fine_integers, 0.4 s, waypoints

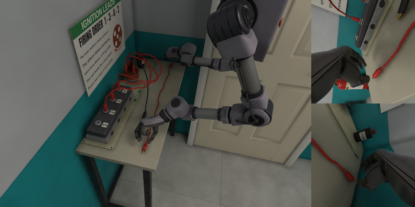R 466 -328 860, 24 -53 -81, 97 20 15, 28, tips 15 25 124, 22 69 125, 5 68 126, -11 40 66, -27 37 59. L 263 352 860, -3 59 -81, -95 -27 -16, 29, tips 15 -25 124, 22 -68 125, 5 -69 125, -11 -40 65, -27 -38 59. Base. Camera -76 861 1647, 36 -64 -68, -87 -49 1
46630,-32766,86027,16583,19411,-3534,2841,1531,2509,12414,2241,6863,12533,500,6837,12554,-1128,3985,6595,-2701,3743,5933,26315,35250,85970,-21142,15183,5289,2850,1515,-2495,12406,2238,-6815,12481,500,-6876,12543,-1134,-4030,6549,-2707,-3771,5940,0,0,0

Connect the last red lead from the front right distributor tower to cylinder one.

46909,-32901,81592,16302,19595,-3392,2878,1538,2519,12410,2231,6859,12535,500,6832,12557,-1135,3985,6605,-2738,3723,5857,26307,35080,81525,-21006,15251,5365,2911,1522,-2505,12407,2247,-6808,12484,500,-6910,12481,-1154,-4049,6540,-2713,-3775,5878,-1,10,2
